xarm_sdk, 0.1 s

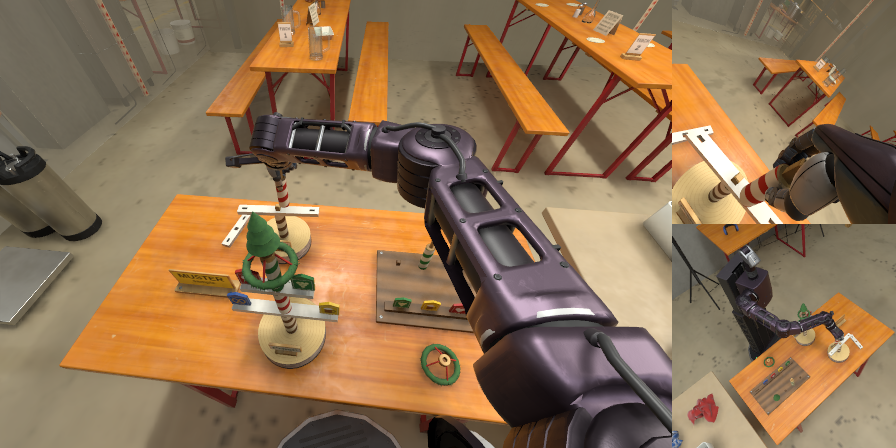R 645 -7 264, 0 1 -100, 99 -11 0, 18, tips 13 24 104, 20 54 105, 5 55 105, -8 36 47, -18 35 43. Base. Head -13 50. Camera 127 -20 701, 63 -15 -76, -23 -97 0
arm.set_servo_cartesian([644.7, -6.6, 263.7, -180.0, -0.6, 83.6])
arm.set_gripper_position(187)
arm.move_thumb(13.2, 24.3, 103.7)
arm.move_index(19.6, 54.4, 104.9)
arm.move_middle(5.3, 54.9, 104.9)
arm.move_ring(-8.2, 35.6, 47.2)
arm.move_little(-18.5, 35.3, 42.8)
base.move(0.0, 0.0, 0.0)
head.move(-13.4, 49.6)

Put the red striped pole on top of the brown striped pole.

arm.set_servo_cartesian([665.4, 14.2, 255.6, -181.0, -0.4, 84.1])
arm.set_gripper_position(25)
arm.move_thumb(14.6, 46.5, 94.7)
arm.move_index(18.5, 41.9, 100.7)
arm.move_middle(5.1, 43.7, 99.9)
arm.move_ring(-8.2, 35.7, 47.0)
arm.move_little(-18.2, 35.4, 42.9)
